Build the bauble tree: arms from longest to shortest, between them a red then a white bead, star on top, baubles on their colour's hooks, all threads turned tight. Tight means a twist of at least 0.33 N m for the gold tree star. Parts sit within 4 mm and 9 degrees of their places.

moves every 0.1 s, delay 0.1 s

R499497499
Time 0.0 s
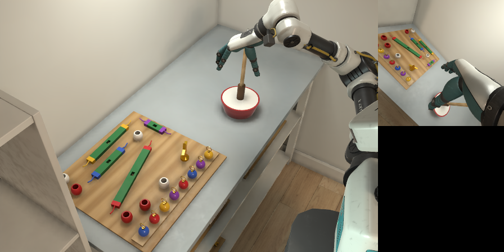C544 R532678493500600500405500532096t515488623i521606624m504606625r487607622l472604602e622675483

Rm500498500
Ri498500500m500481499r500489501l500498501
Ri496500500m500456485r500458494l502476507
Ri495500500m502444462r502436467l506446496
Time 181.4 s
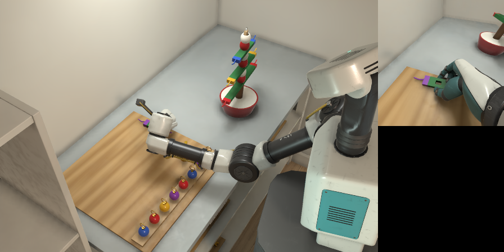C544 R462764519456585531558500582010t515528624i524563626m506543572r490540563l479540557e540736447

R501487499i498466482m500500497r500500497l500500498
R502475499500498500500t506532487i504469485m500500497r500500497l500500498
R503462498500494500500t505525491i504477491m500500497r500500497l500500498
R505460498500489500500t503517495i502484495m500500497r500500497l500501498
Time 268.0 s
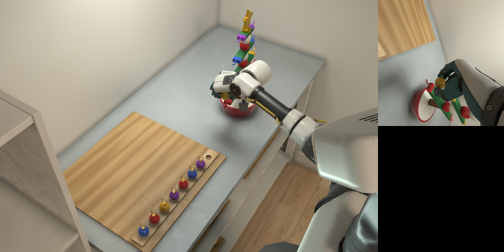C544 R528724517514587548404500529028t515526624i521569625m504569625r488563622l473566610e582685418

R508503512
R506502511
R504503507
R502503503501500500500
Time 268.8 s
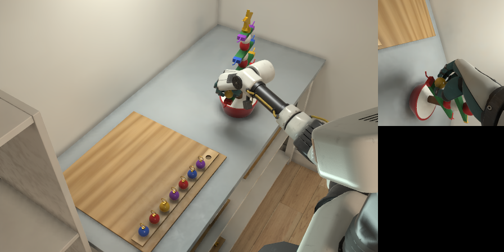C544 R531728523514587548404499529028t515526624i521569625m504569625r488563622l473566610e577684420

hold
hold
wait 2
R501498497
hold
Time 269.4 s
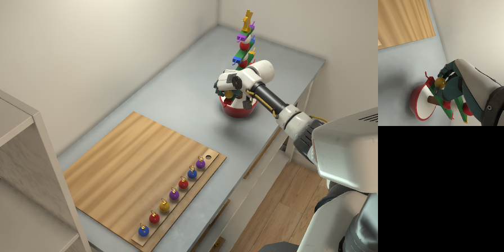C544 R531728523514587548404499529028t515526624i521569625m504569625r488563622l473566610e577684420

hold
hold
Rt500503500i500498500m500499500
Rt501500500i500499500m500499500
Rt500498500i500502500m500502500r500502500l500502500
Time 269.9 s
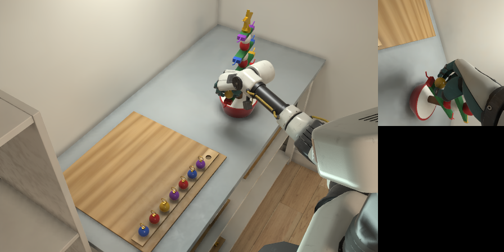C544 R531728522514587548404499529029t515525624i521569625m504569625r488563622l473566610e578684420

Rt500496500i500504500m500504500r500505500l500505500
Rt500491500i500510500m500510500r500511500l500513500
Ri500508500m500508500r500511500l500513500
Rm500505500r500511500
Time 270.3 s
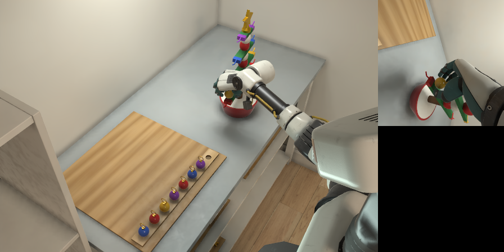C544 R531728522514587548404499529045t515517624i521577626m504578625r488573622l473577610e578684420

R500497498r500506500
hold
hold
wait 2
R499496495
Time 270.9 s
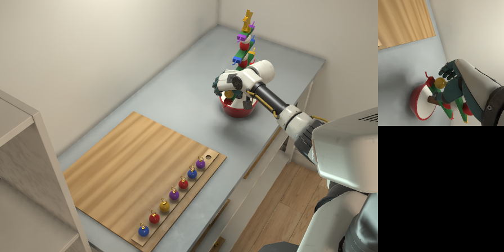C544 R531727522514587548404499529048t515515624i521578625m504579625r488579622l473581610e578684420

R497494489
R496492481
R494489474
R490490468501502500500
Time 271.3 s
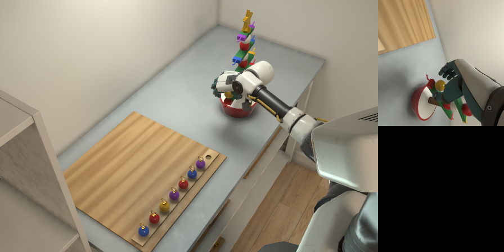C544 R530725517514586548404499529048t515515624i521578625m504579625r488579622l473581610e584685418

R484496463503504499500
R479502457504505498500
R476505453504504498500
R474508451503503499500
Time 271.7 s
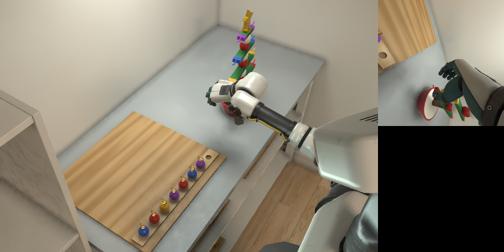C544 R522725500518584552406500534048t515515624i521578625m504579625r488579622l473581610e590692411

R474510452502503499500
R474514452502503499500
R474517453502502499500
R476520455502502499500
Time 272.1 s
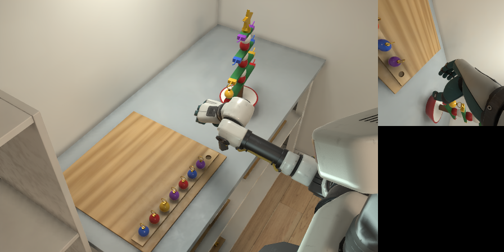C544 R512731482521582553407500537048t515515624i521578625m504579625r488579622l473581610e584705398

R478519460502502499500
R482520468502503499500
R487520478
R493520486501501499500
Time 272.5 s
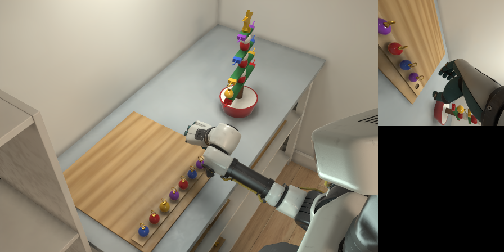C544 R505739469524580555409499541048t515515624i521578625m504579625r488579622l473581610e575715383

R498518493
R499512497
R500505499
hold
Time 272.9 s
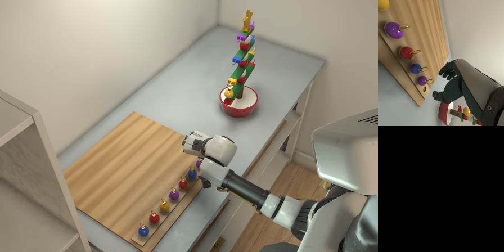C544 R504745467525580555409500541048t515515624i521578625m504579625r488579622l473581610e573716380

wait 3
R500499500
R500499501
hold
hold
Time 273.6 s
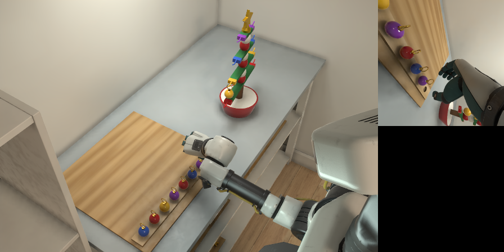C544 R504745468525580555409500541048t515515624i521578625m504579625r488579622l473581610e573716381

hold
R499504499
R499511499
R500521499
R500527499500499500500
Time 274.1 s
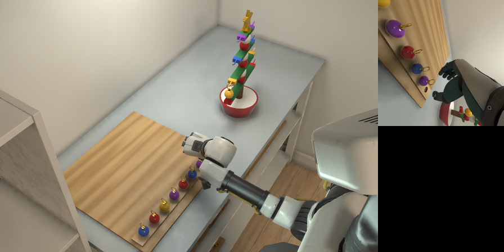C544 R504748468525580555409500541048t515515624i521578625m504579625r488579622l473581610e573716380

R500527499
R500523499
R500516499
R500511498
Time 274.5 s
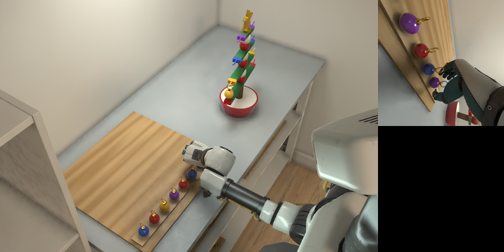C544 R504759468524580555408500540048t515515624i521578625m504579625r488579622l473581610e572717378

R499505499
hold
hold
hold
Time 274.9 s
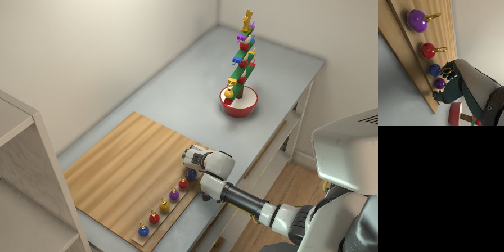C544 R504762468524580555408500540048t515515624i521578625m504579625r488579622l473581610e571717377

Rt500506500i500494500m500494500r500494500l500496500
Rt500502500i500499500m500499500l500494500
Rt500507500i500497500m500498500r500494500
Rt500504500i500495500m500495500r500495500
Ri500495500m500495500r500495500l500497500
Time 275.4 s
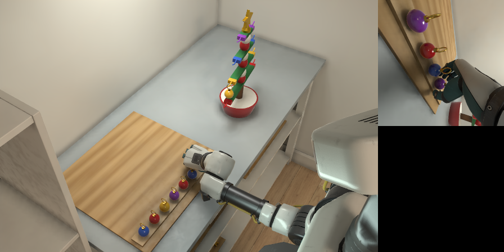C544 R504762468524580555408500540041t515520624i521575625m504576625r488573622l473575610e571717377

Rt500503500i500495500m500495500r500496500l500497500
Rt500503500i500495500m500495500l500497500
Rt500504500l500496500
Rt500501500i500499500m500500499r500497500l500494500
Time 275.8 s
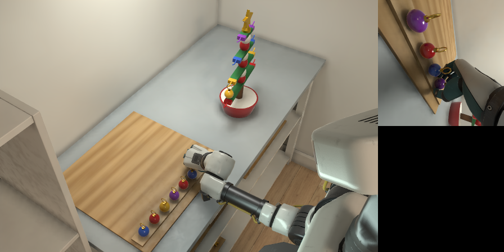C544 R504761468524580555408500540031t515523624i521569626m504569625r488568622l473572610e571717377

Rt500505499i500498499m500500499
Rt500510498i500495499m500499499r500497500
Rt501510498
R500497499t501510498i500493498m500496499r500498500l500499500
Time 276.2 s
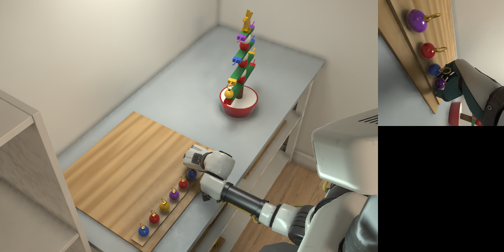C544 R504761468524580555408500540029t515525624i521569625m504569625r488565622l472566610e571717377

R500490499i499492498m500495499r500498500l500498500
R501481499t501505499i499494498m500496499
R502467503t501506499
R505457509i500495499m500497500
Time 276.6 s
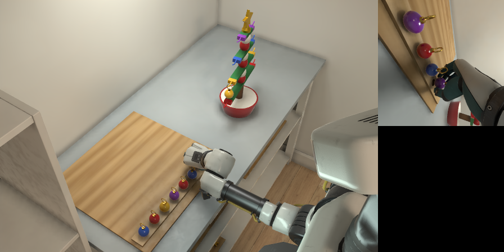C544 R504757468524580555408500540028t515525624i521568625m504568625r488563622l472565610e573716379

R509451521499500500500m500498500
R513452529
R516452535
R516452535
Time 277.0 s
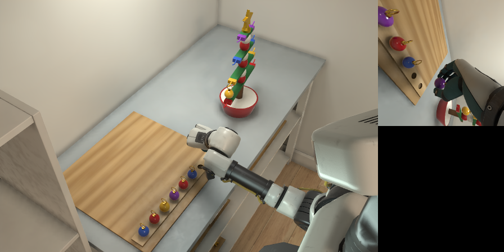C544 R508739477524580554408500540028t516525624i521568625m504568625r488563622l472564610e578710392

R517451535500499500500
R516452535
R517452536500499500500
R517453535
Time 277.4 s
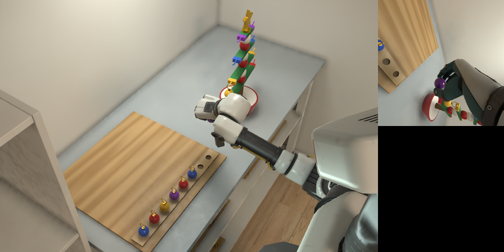C544 R515720492523581555408500539028t516525624i521568625m504568625r488563622l472564610e584697408

R518453535500499500500
R519453536501498501500
R519454536502498501500
R520456535503497501500t500508498m501497499
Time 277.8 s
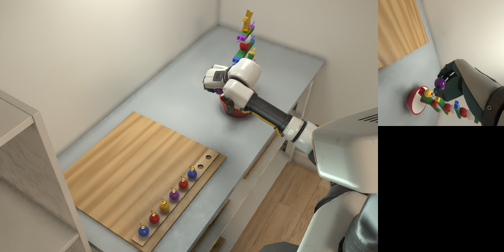C544 R522702507522581555407500537028t516525624i521568625m504568625r488563622l472564610e587683418

R520459535503497501500t499507499
R519464533502497500500t500508498
R515475528500498499500t500509498i500495499
R511485522499498499500t501511498i500494499
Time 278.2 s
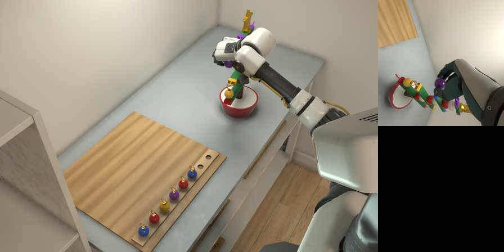C544 R530687521519579558406498533028t515525624i521568625m504568625r488563622l472564610e584674424

R508496516499499499500m500496499
R508501513t500507499i499496499m500497499
R506502507t500506499
R503500501500500500500
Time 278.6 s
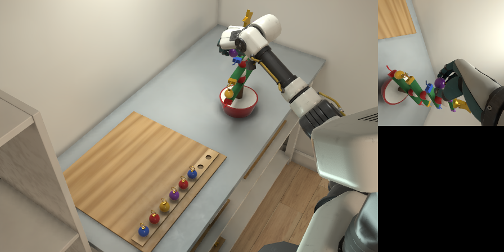C544 R533687528519580557405500532028t515525624i521568625m504568625r488563622l472564610e579672426

R500498498t501506499i500497499
hold
hold
R502499503
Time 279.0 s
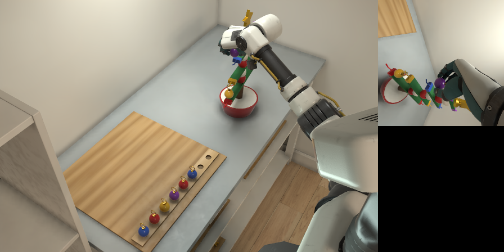C544 R534687529519580557405500532028t515525624i521568625m504568625r488563622l472564610e578672426

R504500508
R506501511
R507501511t500507499i500496500
R507502510
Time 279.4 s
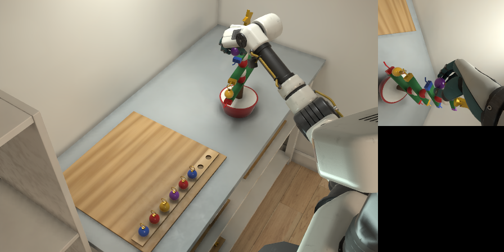C544 R535688532519580557405500532028t516525624i521568625m504568625r488563622l472564610e574670427

R506502508501500500500
R504503504
R502503501t500505499i499497499
R501502499t500504499i499498499m500498499
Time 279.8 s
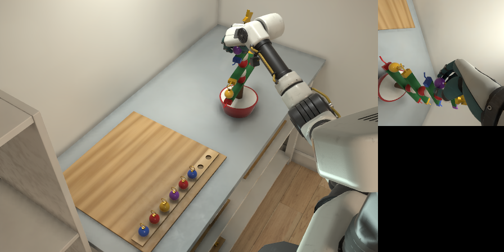C544 R537690536519580557405500532028t515525625i521568626m504568625r488563622l472564610e572669428

Rt500503499
hold
Rt500506499i500497500
Rt500508498
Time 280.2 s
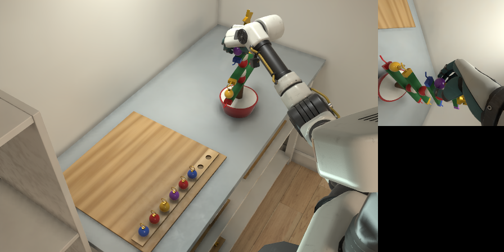C544 R537690536519580557405500532029t515524624i521568625m504568625r488563622l472564610e572669428

Ri500496499
R501498497t500509498i500495499m500497499r500499500l500499500
R501497496t500508499m500496499
R501497496
